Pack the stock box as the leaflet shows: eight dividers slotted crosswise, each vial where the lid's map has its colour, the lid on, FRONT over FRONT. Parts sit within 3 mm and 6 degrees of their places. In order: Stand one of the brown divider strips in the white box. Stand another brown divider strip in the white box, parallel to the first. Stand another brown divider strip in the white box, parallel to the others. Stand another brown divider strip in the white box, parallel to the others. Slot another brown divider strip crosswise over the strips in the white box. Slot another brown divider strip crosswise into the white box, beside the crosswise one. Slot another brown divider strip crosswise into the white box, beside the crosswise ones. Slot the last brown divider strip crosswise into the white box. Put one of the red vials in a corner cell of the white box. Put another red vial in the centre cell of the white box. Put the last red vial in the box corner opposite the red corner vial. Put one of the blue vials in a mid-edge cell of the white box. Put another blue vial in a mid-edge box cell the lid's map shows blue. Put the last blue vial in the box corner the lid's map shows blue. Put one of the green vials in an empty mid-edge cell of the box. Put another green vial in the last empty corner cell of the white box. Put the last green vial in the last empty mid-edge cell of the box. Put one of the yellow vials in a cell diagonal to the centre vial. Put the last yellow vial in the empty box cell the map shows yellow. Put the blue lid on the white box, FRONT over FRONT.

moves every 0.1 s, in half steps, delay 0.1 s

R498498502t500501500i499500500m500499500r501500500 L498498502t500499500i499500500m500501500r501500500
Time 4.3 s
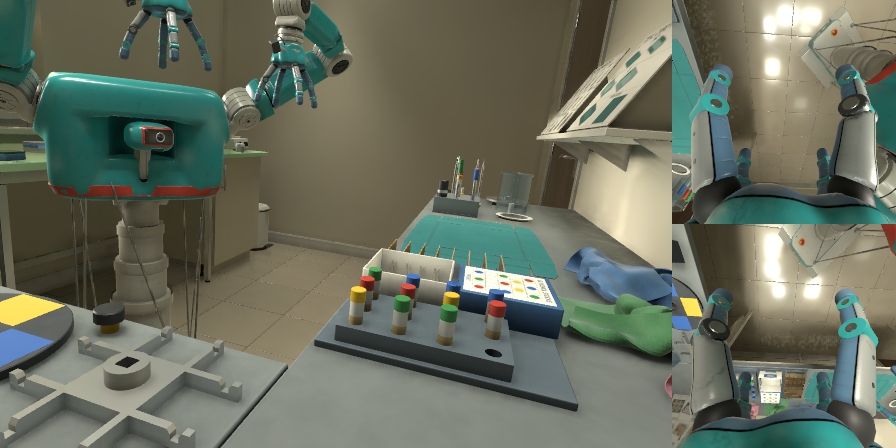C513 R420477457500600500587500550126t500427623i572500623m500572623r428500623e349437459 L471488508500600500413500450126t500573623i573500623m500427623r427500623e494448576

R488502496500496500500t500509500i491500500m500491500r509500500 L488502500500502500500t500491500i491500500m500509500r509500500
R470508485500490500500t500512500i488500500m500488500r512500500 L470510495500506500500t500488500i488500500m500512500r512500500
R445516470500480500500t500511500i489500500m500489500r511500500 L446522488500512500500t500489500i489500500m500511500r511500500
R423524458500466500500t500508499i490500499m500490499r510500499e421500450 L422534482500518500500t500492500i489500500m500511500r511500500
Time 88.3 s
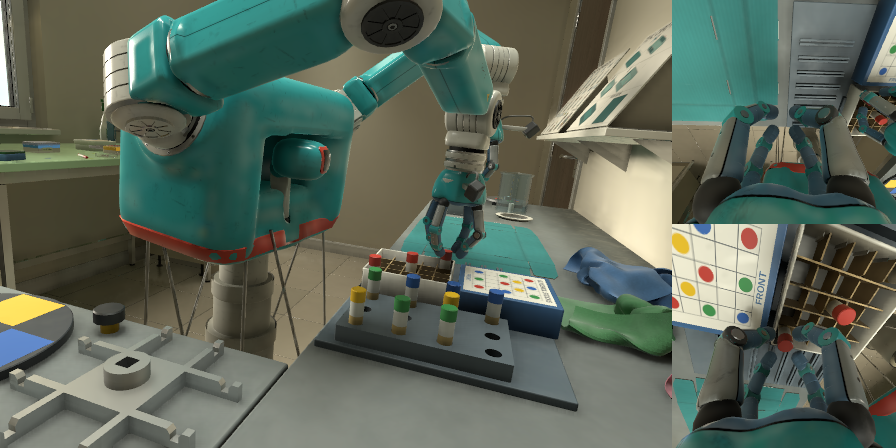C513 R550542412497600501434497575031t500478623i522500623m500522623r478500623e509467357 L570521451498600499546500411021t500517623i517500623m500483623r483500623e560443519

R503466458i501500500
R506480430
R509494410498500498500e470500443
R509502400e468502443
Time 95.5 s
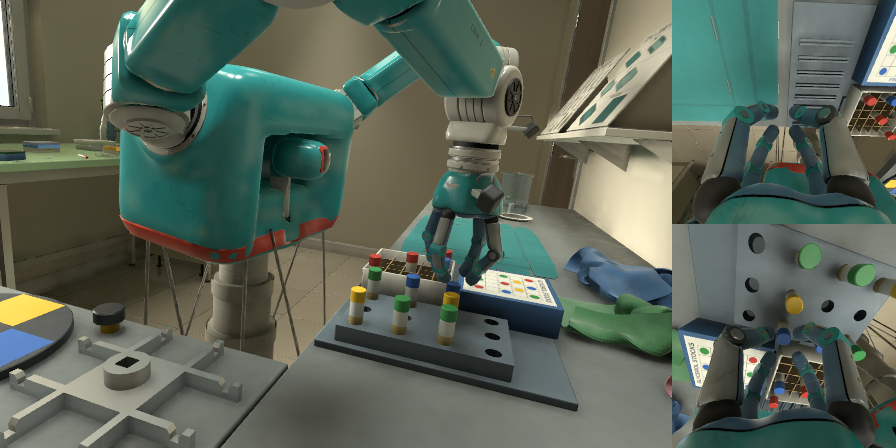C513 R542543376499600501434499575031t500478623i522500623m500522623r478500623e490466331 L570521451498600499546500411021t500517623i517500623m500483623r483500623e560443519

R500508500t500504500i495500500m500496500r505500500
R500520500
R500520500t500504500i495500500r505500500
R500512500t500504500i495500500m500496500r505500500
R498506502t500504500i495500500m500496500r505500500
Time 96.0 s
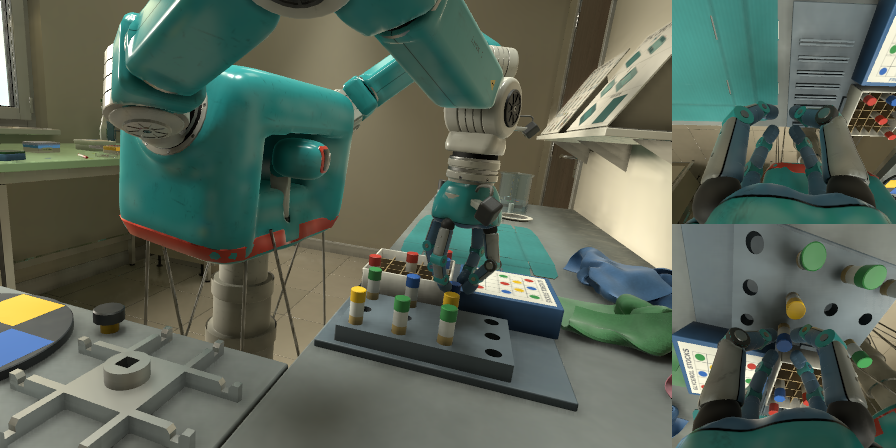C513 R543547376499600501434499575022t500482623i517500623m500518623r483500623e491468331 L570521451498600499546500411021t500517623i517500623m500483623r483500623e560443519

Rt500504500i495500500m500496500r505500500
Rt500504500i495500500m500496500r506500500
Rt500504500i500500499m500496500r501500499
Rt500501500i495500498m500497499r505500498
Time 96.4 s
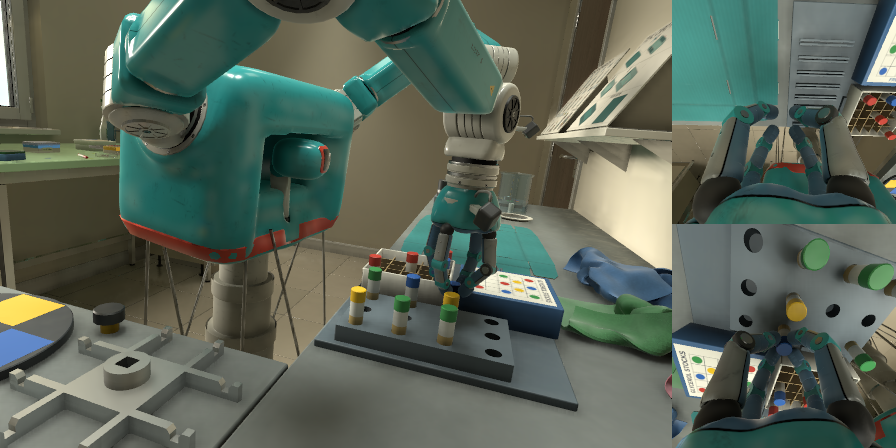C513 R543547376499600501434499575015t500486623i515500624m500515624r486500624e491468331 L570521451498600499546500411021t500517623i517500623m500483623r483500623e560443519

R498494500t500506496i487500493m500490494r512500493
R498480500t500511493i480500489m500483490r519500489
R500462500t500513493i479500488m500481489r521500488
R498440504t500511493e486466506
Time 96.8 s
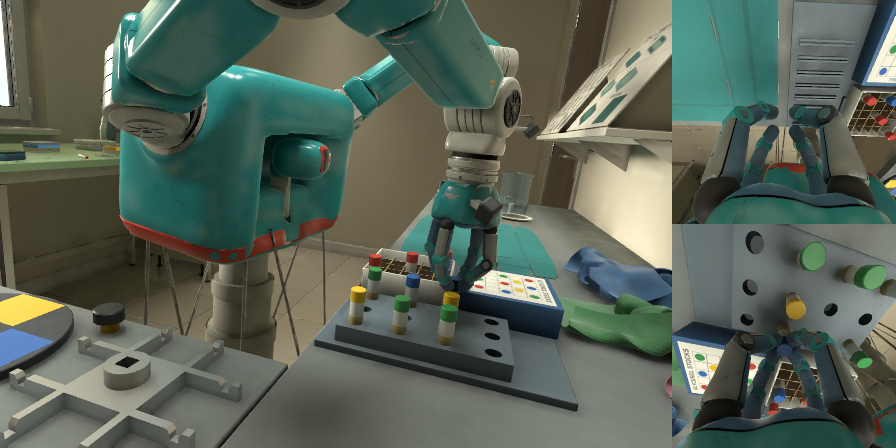C513 R543542376499600501434499575013t500488622i513500623m500514622r487500623e490467330 L570521451498600499546500411021t500517623i517500623m500483623r483500623e560443519

R494426510t500511494
R479438529
R465464551
R454484567
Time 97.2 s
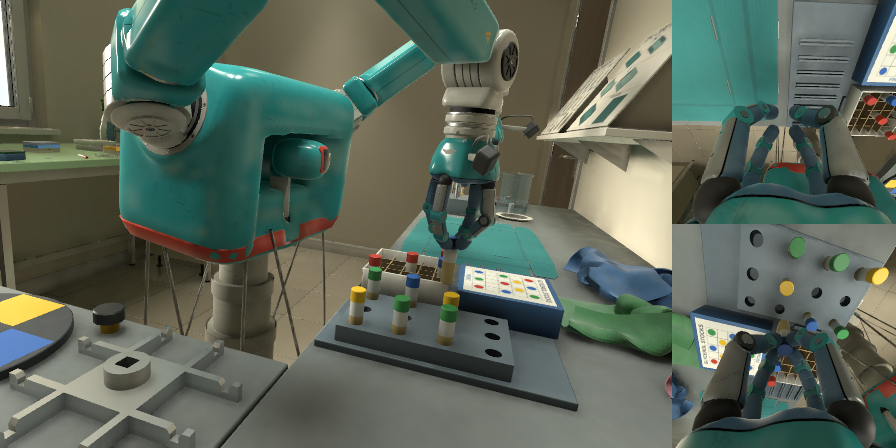C513 R539532382500600501434499575013t500488622i513500623m500514622r487500623e488459333 L570521451498600499546500411021t500517623i517500623m500483623r483500623e560443519

R454496571e511478526
R464506553
R477510531
R488508514
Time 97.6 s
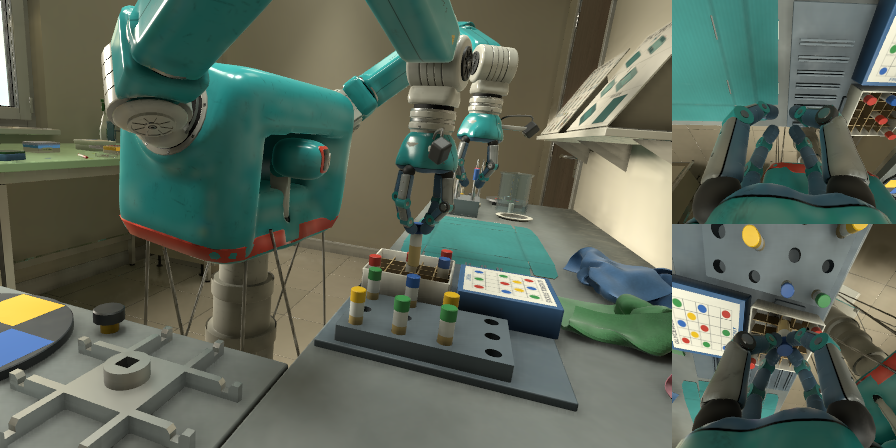C513 R531533393500600500434499575013t500488622i513500623m500514622r487500623e491456337 L570521451498600499546500411021t500517623i517500623m500483623r483500623e560443519

hold
hold
hold
R500506502
R500516502
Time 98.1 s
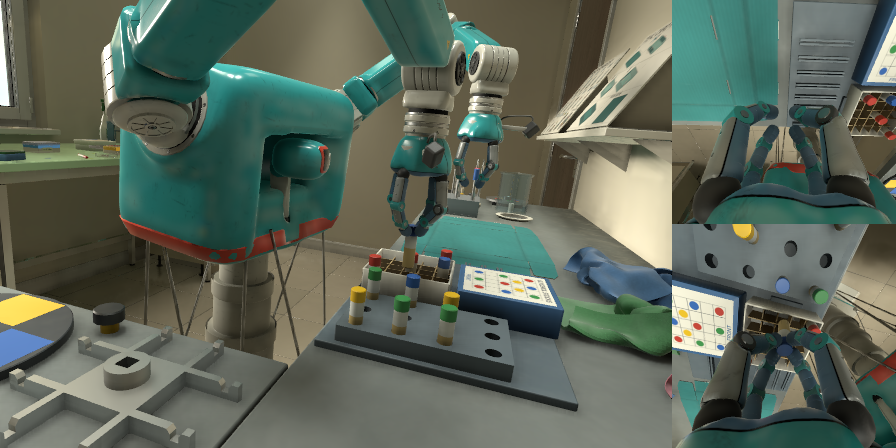C513 R531534394499600501434499575013t500488622i513500623m500514622r487500623e491457337 L570521451498600499546500411021t500517623i517500623m500483623r483500623e560443519

R498524502
R498528500
R498534500498500500500
R498536500
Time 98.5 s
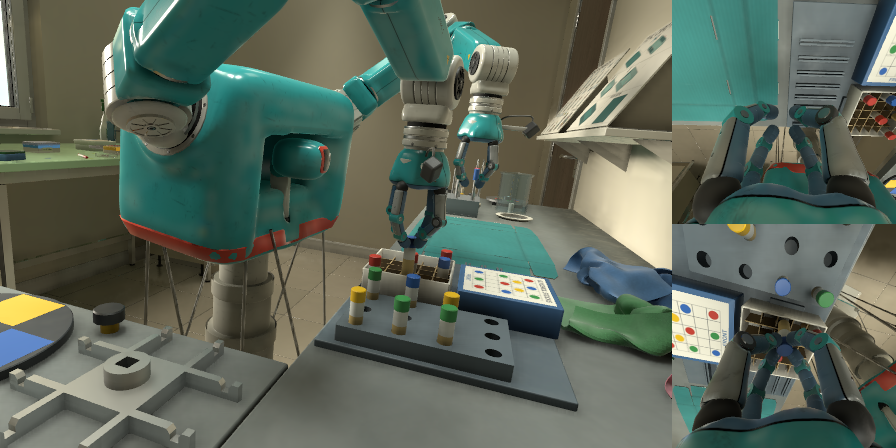C513 R531540394499600500434499575013t500488622i513500623m500514622r487500623e494460337 L570521451498600499546500411021t500517623i517500623m500483623r483500623e560443519

R498532502e512512504
R498526500e510510504
R498514500e506508502
Re502504500
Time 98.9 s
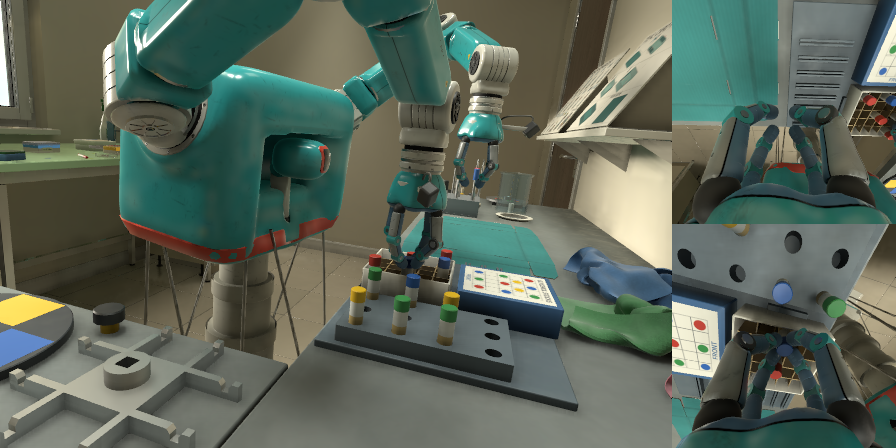C513 R531547394499600500434500575013t500488622i513500623m500514622r487500623e496463338 L570521451498600499546500411021t500517623i517500623m500483623r483500623e560443519

hold
hold
Rt500505497i489500495m500490495r510500495
R500500502t500500501i499500500m500499500r501500500
Rt500499500i501500500m500501500r499500500
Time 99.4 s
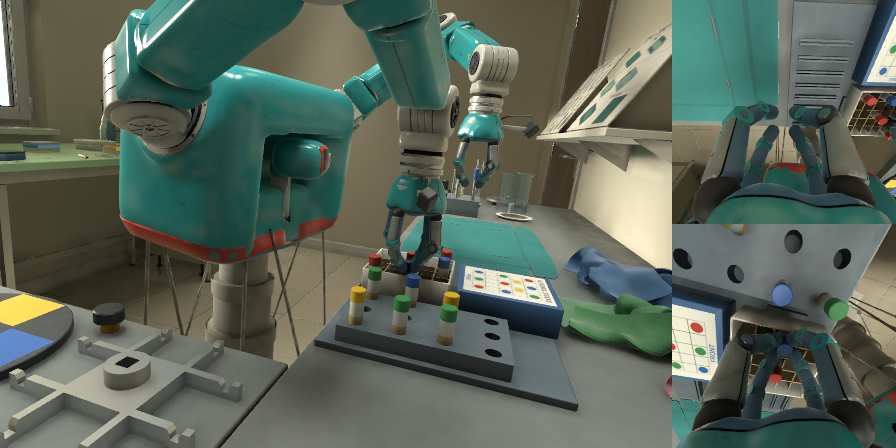C513 R531547394499600500434500575014t500487622i513500623m500514623r487500623e496463338 L570521451498600499546500411021t500517623i517500623m500483623r483500623e560443519

Rt500498500i503500500m500503500r498500500
Rt500496499i503500499m500504499r497500499
Rt500493500i508500500m500507500r492500500
R498494500i507500500m500505501
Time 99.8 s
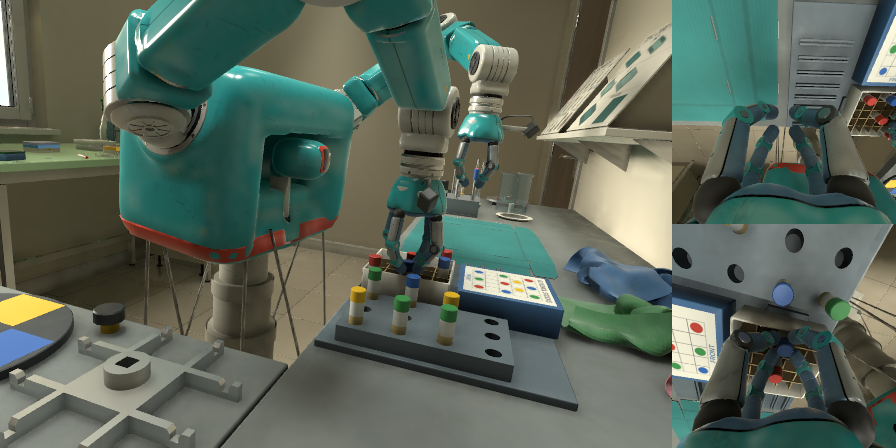C513 R531547394499600500434500575022t500483622i517500623m500519622r483500623e496463338 L570522451498600499546500411021t500517623i517500623m500483623r483500623e560443519

R498490500t500496501i505500500
R498478500r498500500
R498466500
R498462488t500499500
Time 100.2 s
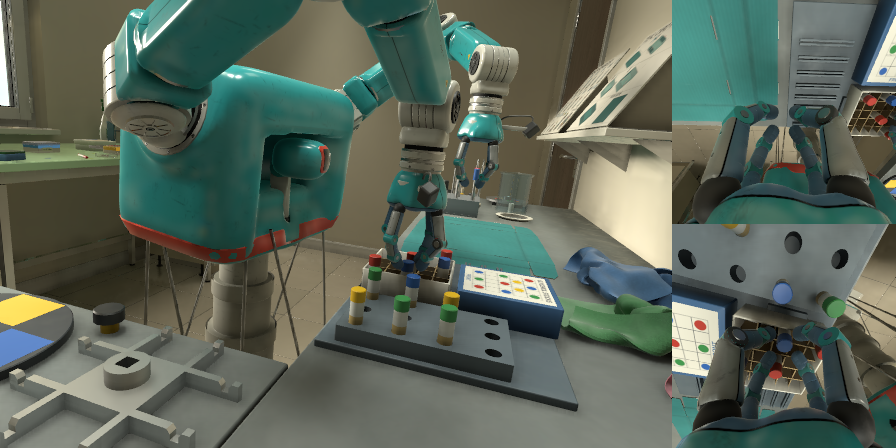C513 R531542394499600500434500575030t500479623i522500623m500522623r478500623e494461338 L570521451498600499546500411021t500517623i517500623m500483623r483500623e560443519

R497466472
R497482450e465494469
R496498438e461500463
R495512450
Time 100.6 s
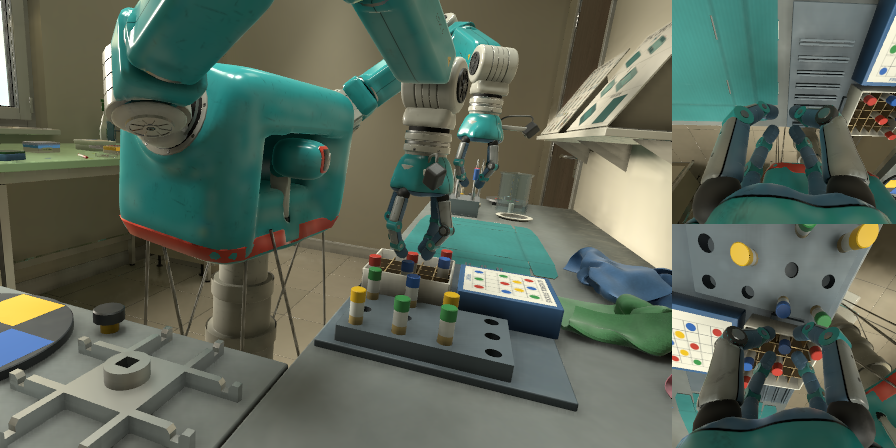C513 R530540384499600500434500575030t500478623i522500623m500522623r478500623e487460332 L570522451498600499546500411021t500517623i517500623m500483623r483500623e560443519

R497518472500500498500
R498514490
R500504498500500500500
hold
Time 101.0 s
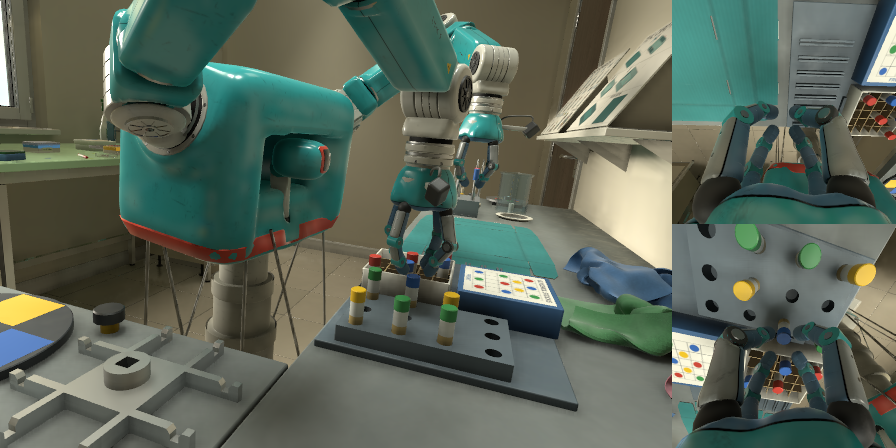C513 R530543380500600500434500575030t500478623i522500623m500522623r478500623e486462329 L570521451498600499546500411021t500517623i517500623m500483623r483500623e560443519

hold
R498510500t500504500i496500500m500495500r504500500
R498520500t500505500i495500500m500494500r505500500
R498520500m500494500r505500500
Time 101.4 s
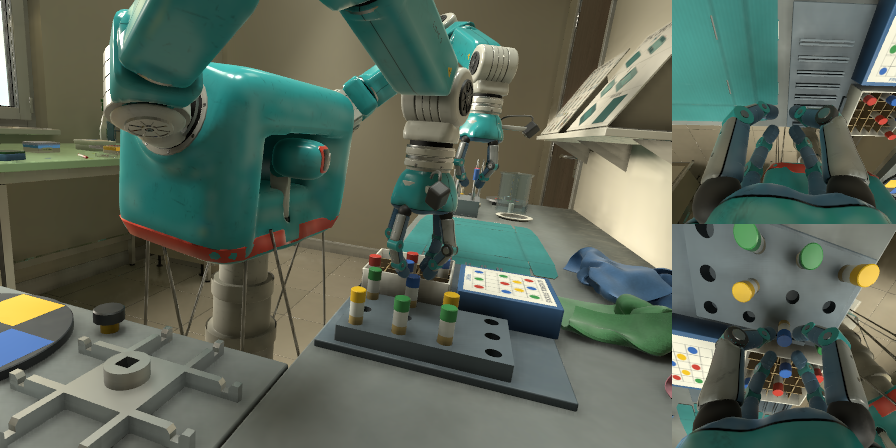C513 R530546380500600500434500575023t500482623i519500623m500518624r481500623e487463329 L570521451498600499546500411021t500517623i517500623m500483623r483500623e560443519

R498514500t500505500i495500500m500494500r506500500
R498506502t500505500i495500500m500494500r506500500
Rt500505500i495500500m500494500r506500500
Rt500499500i495500500m500498499
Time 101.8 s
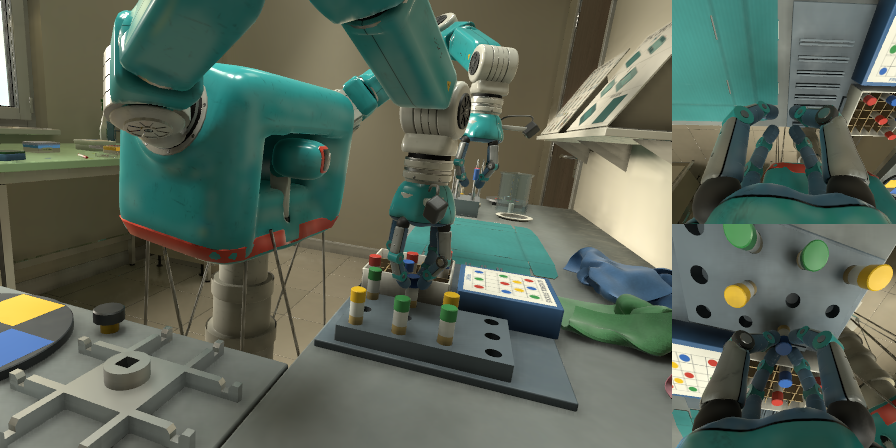C513 R530547380500600500434500575015t500485624i515500623m500514624r486500624e487464329 L570521451498600499546500411021t500517623i517500623m500483623r483500623e560443519

Rt500501499i498500499m500496498
Rt500507496i492500495m500489494r510500494
R500494500t500513494i485500491m500482490r517500490
R500476500t500515492i481500488m500478487r521500486
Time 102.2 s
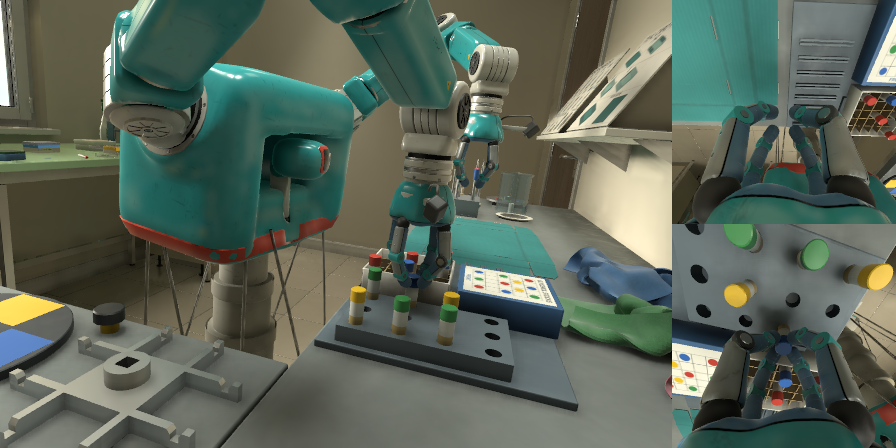C513 R530547380500600500434500575013t500486623i514500623m500512623r487500623e487464329 L570522451498600499546500411021t500517623i517500623m500483623r483500623e560443519

R500454500i481500489m500479488r520500488
R498428500m500480488
R498414504r519500489e474458505
R497428524
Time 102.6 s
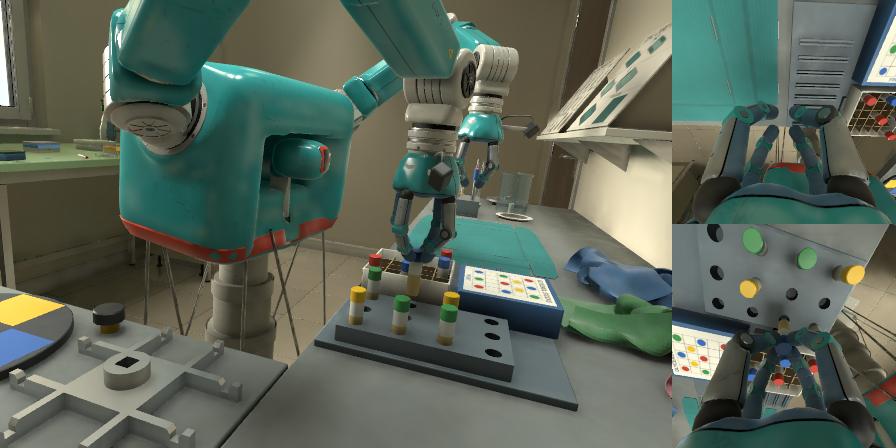C513 R530534380500600500434500575012t500486623i514500622m500512623r488500623e483458329 L570521451498600499546501411021t500517623i517500623m500483623r483500623e560443519

R494454552
R492478580
R491492602e548480563
R491498610e552480574
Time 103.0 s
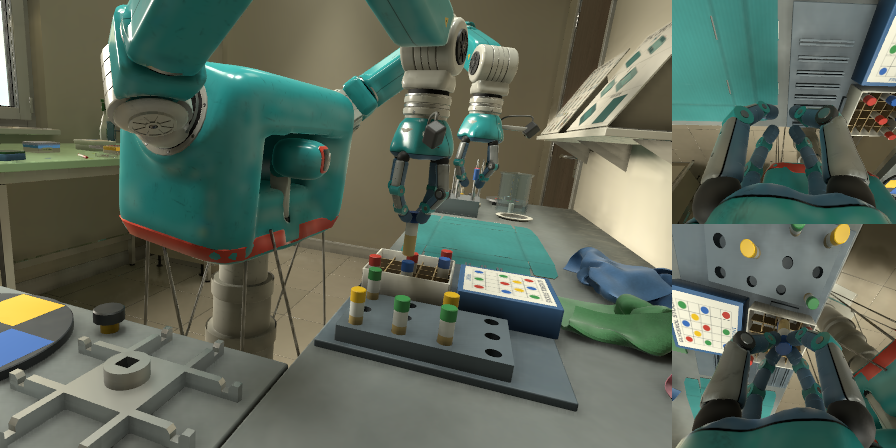C513 R529528399500600500434500575012t500486623i513500622m500512623r488500623e489453339 L570522451498600499546501411021t500517623i517500623m500483623r483500623e560443519

R491498610e550484577
R491502602e546490575
R491508588e538496569
R492520556
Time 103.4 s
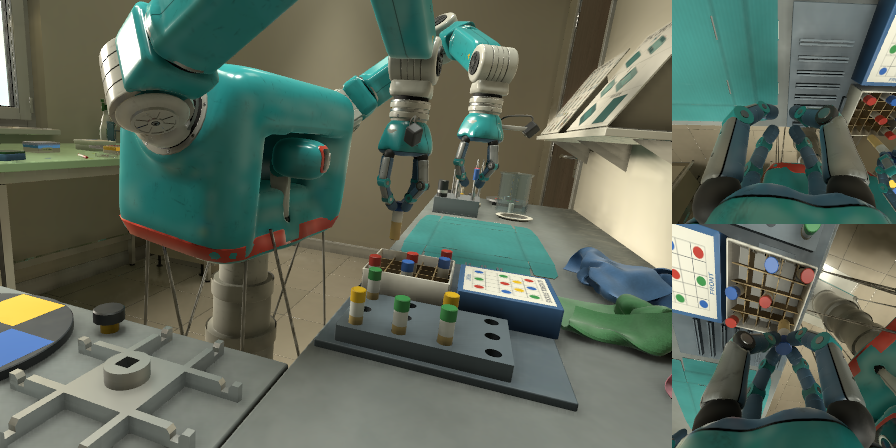C513 R527529418500600500434500575012t500486623i513500622m500512623r488500623e499450355 L570521451498600499546500411021t500517623i517500623m500483623r483500623e560443519

R495530522
R498522504
hold
hold
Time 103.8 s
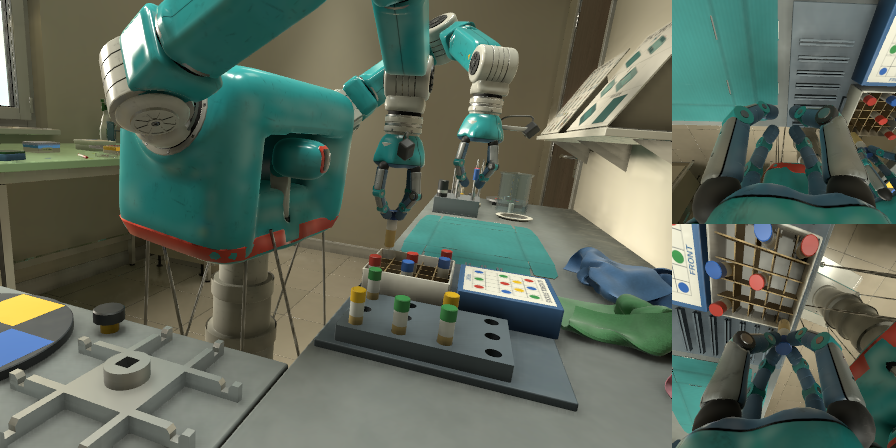C513 R527534420499600500434500575012t500486623i513500622m500512623r488500623e502452358 L570522451498600499546501411021t500517623i517500623m500483623r483500623e560443519

Ri481499490m501481489r519499489
R498498500i481499489r519499489
R498506502498500498500i481499489m501481489r519499489
R498516504496500498500i481498489m501481489r519498489
R498524504i481498489m501481489r519498489
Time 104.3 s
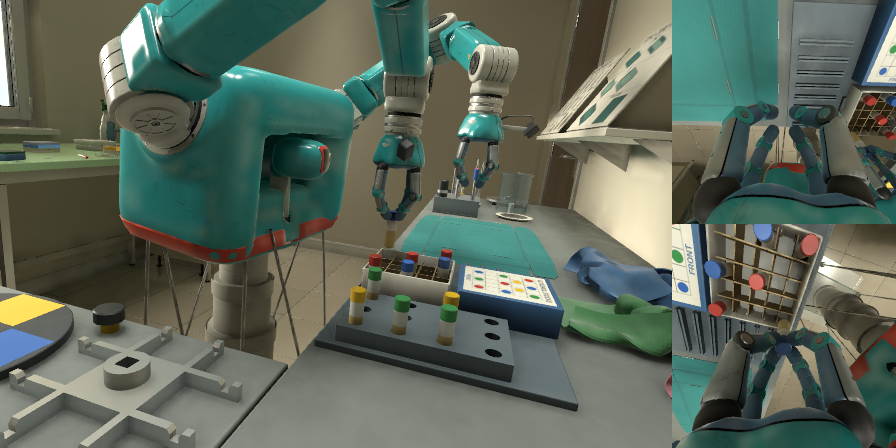C513 R527535421500600499434501575012t500486623i513500623m500512623r488500623e503453359 L570521451498600499546500411021t500517623i517500623m500483623r483500623e560443519

R500528502i481498489m501481489r519498489
R498534500i481498489m501481489r519498489e512514510
R498536500i481498489m501481489r519498489e512514510
R498532502i481498489m501481489r519498489
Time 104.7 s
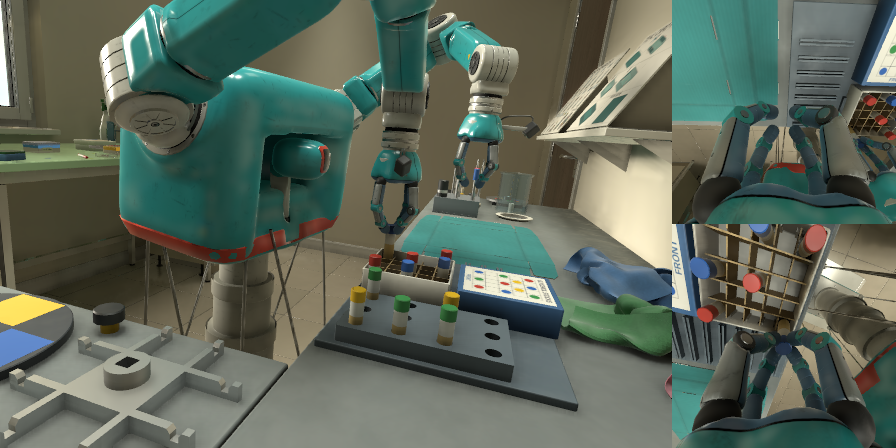C513 R527542421500600498434501575012t500486623i513500623m500512623r488500623e505456361 L570522451498600499546501411021t500517623i517500623m500483623r483500623e560443519

R498526502i481498489m501481489r519498489
R498514500i481498489m501481489r519498489
Ri481498489m501481489r519498489
Ri481498489m501481489r519498489
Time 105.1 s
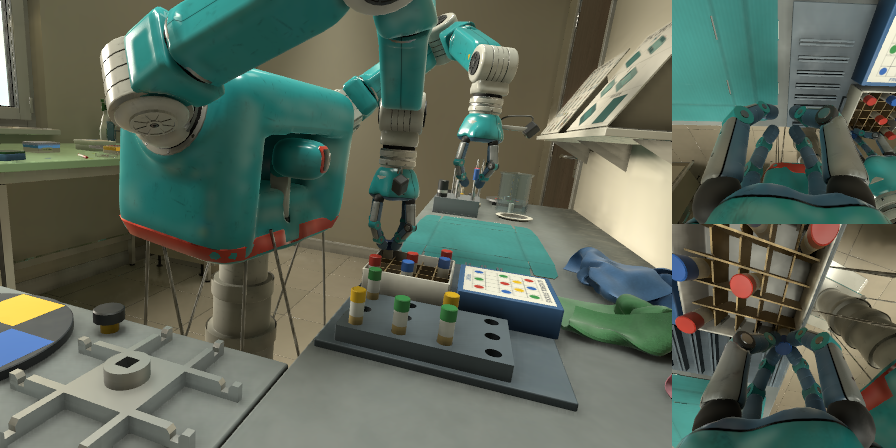C513 R527547421500600498434501575013t500486623i514500623m500512623r487500623e506458361 L570521451498600499546500411021t500517623i517500623m500483623r483500623e560443519

Ri481498489m501481489r519498489
Rt500511494i485498492m501485492r514498492
R498498500t500504499i495499498m500495498r505499498
R498500500t500499500i501500500m500501500r499500500
Rt500498500i502500500m500502500r498500500
Rt500497500i503500500m500503500r497500500
Rt500496500i504500500m500504500r496500500
Rt500493500i507500500m500508500r492500500
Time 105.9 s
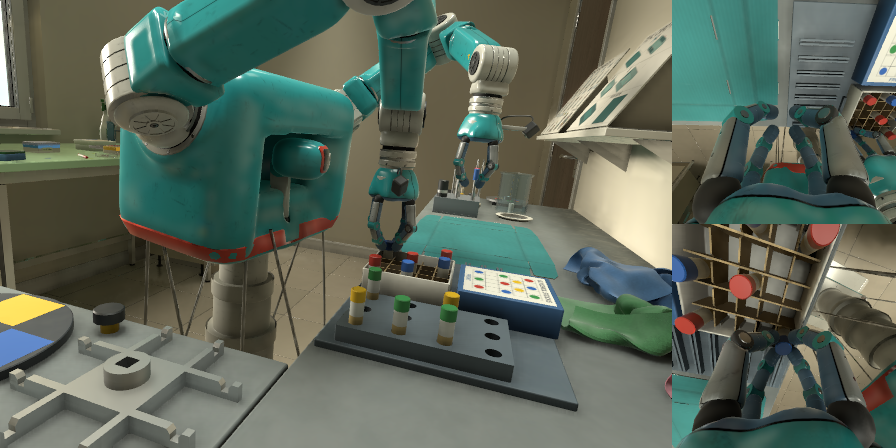C513 R527547421500600498434501575018t500483623i516500623m500515624r485500623e507458361 L570521451498600499546500411021t500517623i517500623m500483623r483500623e560443519

R500494502t500496500i505500500r494500500
R500490502
R500476500r498500500
R498464498
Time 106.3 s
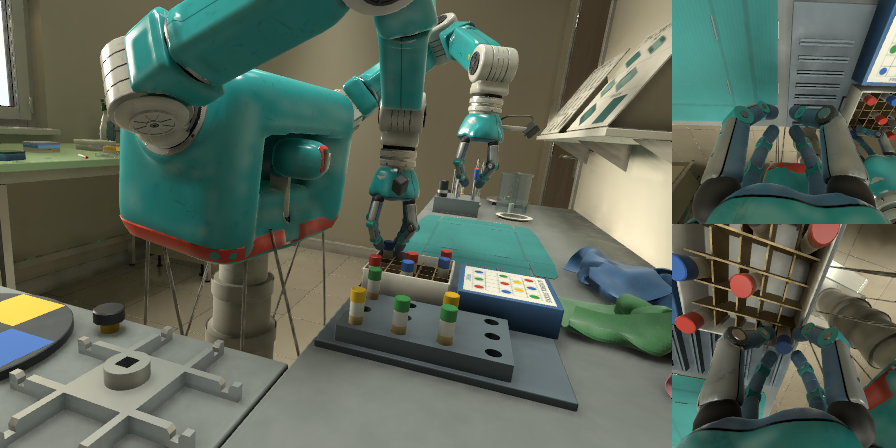C513 R527545421500600498434501575030t500478623i522500623m500522624r478500623e506457361 L570522451498600499546500411021t500517623i517500623m500483623r483500623e560443519

R494460484
R489464466
R484478438e464484445
R478494417e454490429
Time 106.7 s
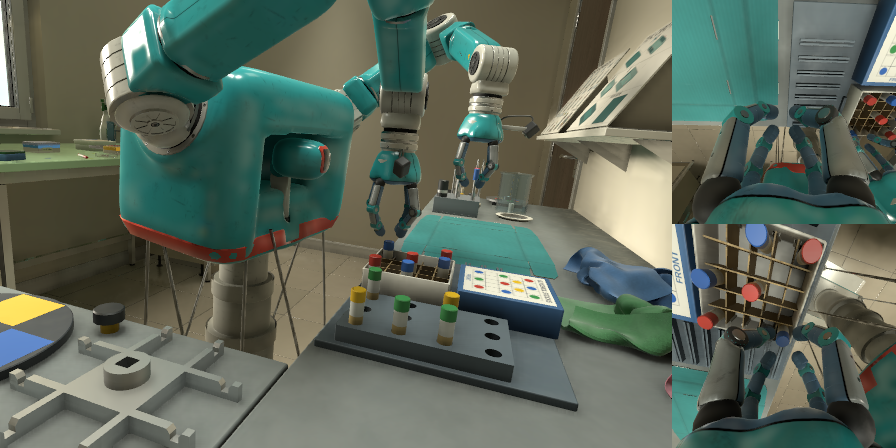C513 R525539416501600498434502575031t500478623i522500623m500522624r478500623e500454353 L570521451498600499546500411021t500517623i517500623m500483623r483500623e560443519

R475502407502500500500e448502420
R475502405502500502500e442508418
R477504409e440510424
R478508417e444514434
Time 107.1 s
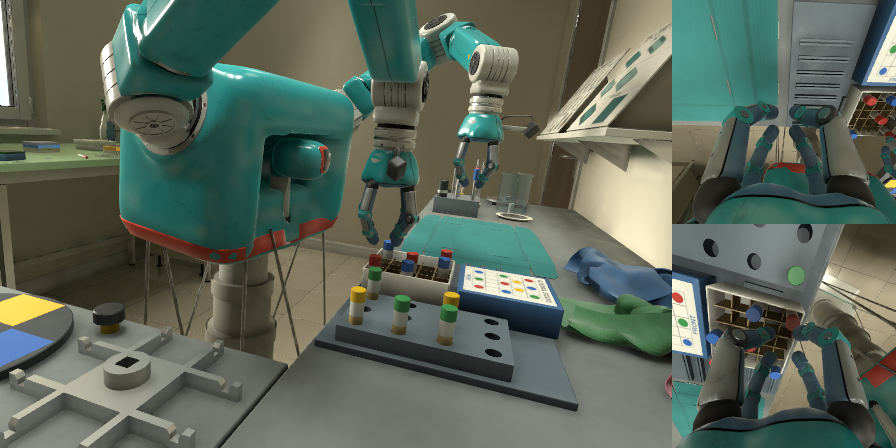C513 R521539396500600500434500575031t500478623i522500623m500522624r478500623e488455336 L570522451498600499546500411021t500517623i517500623m500483623r483500623e560443519

R484512442500500500500e461514455
R489516466e481512475
R494510488
hold
